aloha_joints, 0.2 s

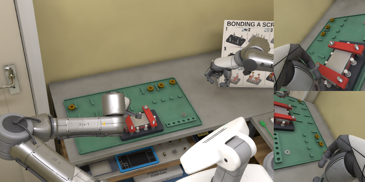R joints 95 89 -91 116 106 -43 -2, 611 -326 997, 0 0 -100, 71 71 0, 11, tips 16 31 122, 18 70 124, 7 47 80, -11 43 71. L joints 89 61 -91 131 50 -56 75, 584 78 933, 2 0 -100, -87 49 -2, 3, tips 17 -37 123, 18 -65 125, 7 -47 73, -11 -44 64. Torso joints 626. Base. Camera -352 408 2049, 67 -27 -69, -33 -94 5
[1.551, 1.072, -1.592, 2.288, 0.865, -0.981, 1.312, 0.03, 0.017, -0.037, 0.123, 0.018, -0.065, 0.125, 0.007, -0.047, 0.073, -0.011, -0.044, 0.064, 1.650, 1.559, -1.592, 2.031, 1.855, -0.751, -0.036, 0.11, 0.016, 0.031, 0.122, 0.018, 0.070, 0.124, 0.007, 0.047, 0.080, -0.011, 0.043, 0.071, 0.626, 0.000, 0.000, 0.000]

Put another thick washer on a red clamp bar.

[1.549, 1.023, -1.581, 2.327, 0.842, -1.037, 1.381, 0.00, 0.018, -0.043, 0.121, 0.019, -0.059, 0.122, 0.007, -0.047, 0.073, -0.011, -0.044, 0.064, 1.650, 1.559, -1.592, 2.031, 1.854, -0.750, -0.036, 0.11, 0.016, 0.032, 0.122, 0.018, 0.070, 0.124, 0.006, 0.047, 0.080, -0.011, 0.043, 0.071, 0.627, 0.000, 0.000, 0.000]
